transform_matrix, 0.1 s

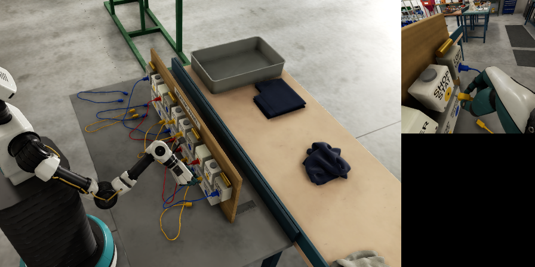R 537 -562 196, 61 -22 -76, -34 -94 0, 4, tips 14 33 125, 16 59 126, 7 45 63, -10 43 56, -22 42 51. Base. Camera -137 -1261 1506, 48 50 -72, 75 -66 4
matrix: 0.718 -0.338 0.608 0.537 -0.260 -0.941 -0.216 -0.562 0.646 -0.003 -0.764 0.196; gripper: 0.004; thumb: 0.014 0.033 0.125; index: 0.016 0.059 0.126; middle: 0.007 0.045 0.063; ring: -0.010 0.043 0.056; little: -0.022 0.042 0.051
base: 0.000 0.000 0.000

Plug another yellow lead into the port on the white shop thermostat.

matrix: 0.719 -0.336 0.609 0.536 -0.258 -0.942 -0.216 -0.562 0.646 -0.002 -0.764 0.196; gripper: 0.000; thumb: 0.016 0.045 0.121; index: 0.017 0.047 0.122
